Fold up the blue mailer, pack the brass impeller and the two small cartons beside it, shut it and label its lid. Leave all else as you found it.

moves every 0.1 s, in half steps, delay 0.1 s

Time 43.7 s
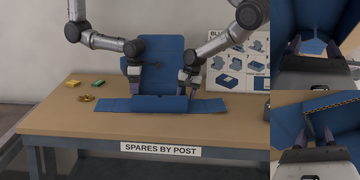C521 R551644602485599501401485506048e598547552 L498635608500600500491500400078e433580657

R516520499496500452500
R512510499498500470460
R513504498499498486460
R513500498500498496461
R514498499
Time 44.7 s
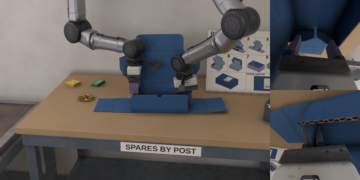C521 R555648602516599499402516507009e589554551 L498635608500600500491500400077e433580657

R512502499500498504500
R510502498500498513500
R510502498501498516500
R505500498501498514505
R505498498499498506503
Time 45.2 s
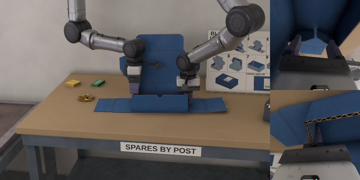C521 R555648602503600500400503508005e593551551 L498635608500600500492500400077e433580657

R497498501499498502500
R499500502
hold
hold
R500500500 L500500500500500500500
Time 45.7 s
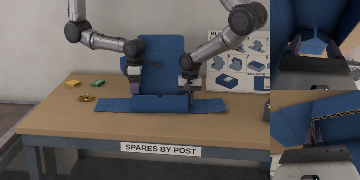C521 R556648602500600500400500507007e594550552 L498635608500600500492500400078e433580657

hold
hold
L502504501
hold
R503500499 L502508501
L501516503
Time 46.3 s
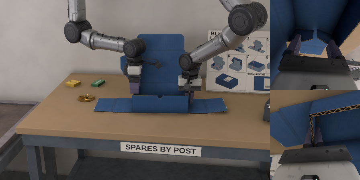C521 R555648602500600500400500507007e594550552 L498634608500600500492500400078e433580657

L501520503
L500522504
hold
hold
hold
R503480499
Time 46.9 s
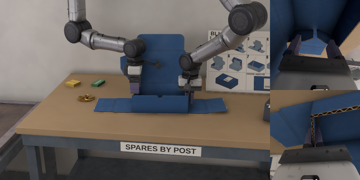C521 R556648602500600500400500507007e594550552 L498635607500600499492499400077e433580657

R504458500
R505430498
R511416501499500502537
R538424497
R574446496500500500500 L499522506502500501500
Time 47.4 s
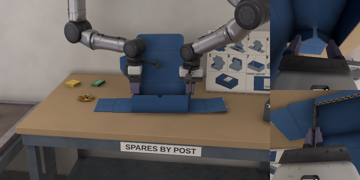C521 R557636602500600500400500507008e600543549 L498634607500600499491499400077e433580657

R602478495 L494520506
R614504494
R619524493
R617536489
R611546491
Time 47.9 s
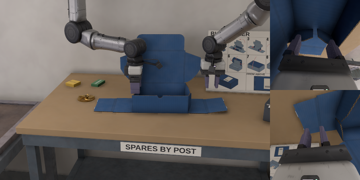C521 R582631600500600500400500507032e614528552 L499635607501600499491499400077e434580657

R605552490
R582556491
R555558495
R526558498
R512552499
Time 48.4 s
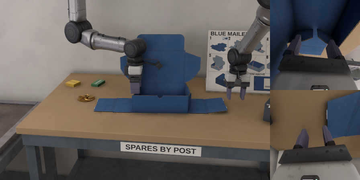C521 R605644598499600500400499507044e615529556 L499635607501600499491499400077e434580657

R501542498
R500530500
R499516502
hold
hold
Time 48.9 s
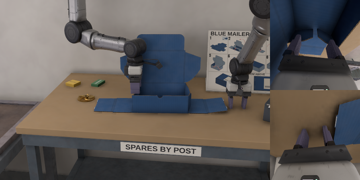C521 R607653598500600500400500507044e612536558 L499635607501600499491499400077e434580657

R496482503
R492464503
R487480502
R480514503
R481530501
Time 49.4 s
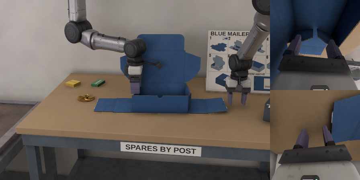C521 R606649599500600500400500507044e613533557 L499635607501600499491499400077e433580657

R492524503
R500512500
hold
hold
R490506502
R483504502
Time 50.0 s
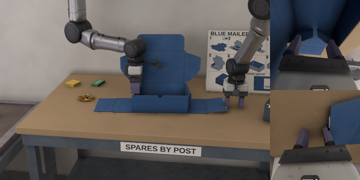C521 R603653599500600500400500507044e611537557 L499635607501600499491499400077e434580657

R480504503
R483502502501500503500
R487496502501500512500
R486492501500500525500
R483490502502500535500
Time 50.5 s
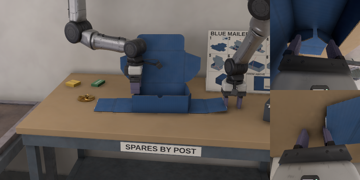C521 R601653599497600500400497507043e611537557 L499635607500600499491499400077e433580657

R481490501503500542500
R478492502504500543500e510496512
R471490503505502541500
R466484505505502534507
R467474503
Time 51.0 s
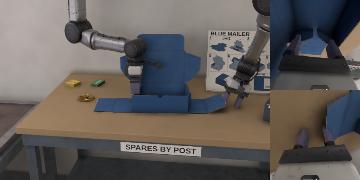C521 R598650599465594502407465507043e615534561 L499635607500600499491499400077e433580657

R473464504500500500516
R488448501499500481500
R491436500497500471528
R479432500497500471500
R464436504499502477525
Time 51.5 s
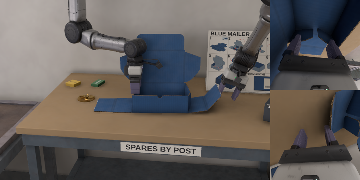C521 R594639600468595502405468506059e619525559 L499635607500600500491500400078e434580657

R450450505500502487500
R437464508501500498513
R424482507501500514500
R415496507502500530500
R409510506503500542500
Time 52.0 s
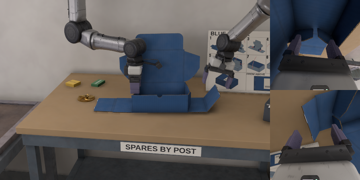C521 R580628601476597502403475507090e620520556 L499635607500600500491500400077e434580657

R409516509504500548500
R416522510504500540500
R425528510503500529486
R433528507501500516500
R442522503501500503472
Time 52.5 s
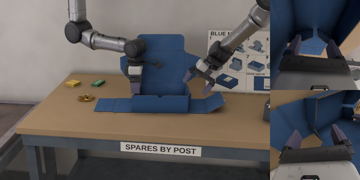C521 R558632602445583504417444506090e615531558 L499635607501600499491499400077e434580657

R456516502499500486500
R468518501497500471476
R485526503497500458500
R495536502497500451489
R502544501496500444500
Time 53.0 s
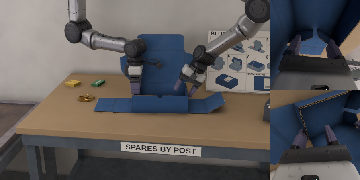C521 R548638603458591503410458506055e606541555 L499635607501600499491499400077e434580657

R504544500495500441500
R509540500496500439500
R515532501496500439496
R513520500497500453500
R512508499497500471460
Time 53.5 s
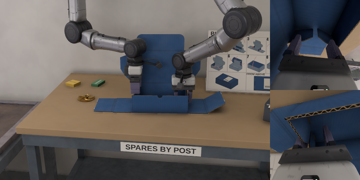C521 R550648603507600500401507507046e587554551 L499635607501600499491499400077e434580657

R513502498498500487460
R512500499500500496462
R512500499
R512500499
R509500500
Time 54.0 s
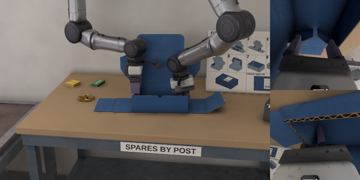C521 R553649603520598499402520507015e584556550 L499635607501600499491499400077e434580657

R503500499
R503502499498500495500
R503502499499500497497
R500504500501500507500
R498504499501502516500
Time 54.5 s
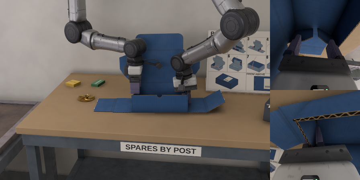C521 R554648603514599499401514507008e588554550 L499635607500600499491499400077e433580657

R498502499501500516503
R500502500499500506500
R497500501499500502500
hold
hold
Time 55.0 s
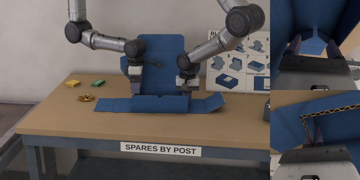C521 R553648602500600500400500507007e592552551 L499635607501600499491499400077e434580657

hold
L499500502500500500500
hold
L500502500
hold
